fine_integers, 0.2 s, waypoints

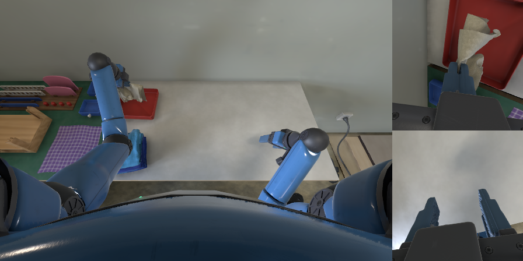R 383 -320 159, 37 17 -91, -26 -92 -28, 60. L 686 357 202, 43 0 -90, -90 5 -43, 3. Base. Camera 94 0 813, 47 0 -88, 1 -100 0
38310,-32040,15928,-28294,4614,-5040,6005,68581,35688,20197,-19227,20173,-4424,348,0,0,0

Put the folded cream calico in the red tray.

38313,-32049,15923,-28293,4614,-5040,6006,67050,35682,19082,-19488,20445,-4039,380,1,9,0
